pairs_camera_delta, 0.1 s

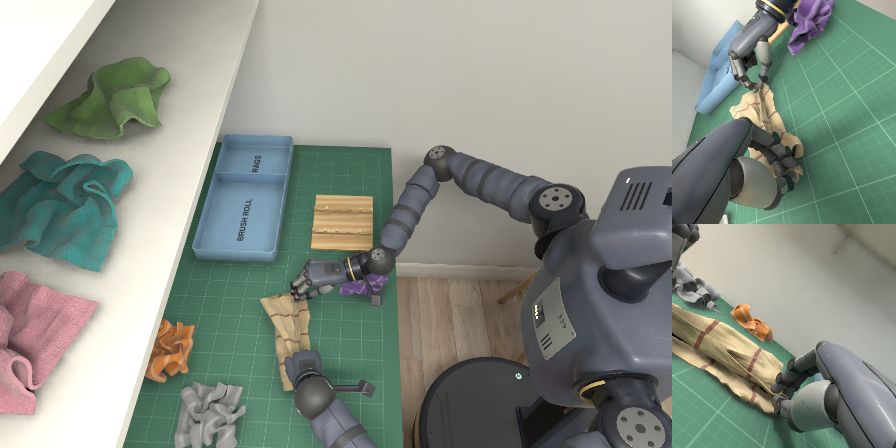R -89 182 1189, -61 58 55, -78 -29 -56, 0, tips 16 42 123, 23 55 125, 6 55 124, -10 42 58, -22 41 52. L -60 349 1051, -13 64 76, 13 77 -62, 0, tips 16 -42 122, 23 -57 124, 7 -58 124, -10 -43 56, -22 -42 51. Base. Camera 1840, 0 -63 -78

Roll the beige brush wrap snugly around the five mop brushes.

R: position x=+0 y=-1 z=+1 rotation rx=-0.5 ry=-0.3 rz=-0.4 grip=+1 thumb thumb_x=+0 thumb_y=+1 thumb_z=+0 index index_x=+0 index_y=-1 index_z=+0 middle middle_x=+0 middle_y=-1 middle_z=+0 ring ring_x=+0 ring_y=+0 ring_z=+1 little little_x=+0 little_y=-1 little_z=+0 | L: position x=+0 y=-2 z=+1 grip=-1 thumb thumb_x=+0 thumb_y=-3 thumb_z=-1 index index_x=-1 index_y=+1 index_z=+0 middle middle_x=+0 middle_y=+1 middle_z=+0 ring ring_x=+0 ring_y=+0 ring_z=+0 little little_x=+0 little_y=+0 little_z=+1 | base forward=+0 left=+0 turn_left=+0.0
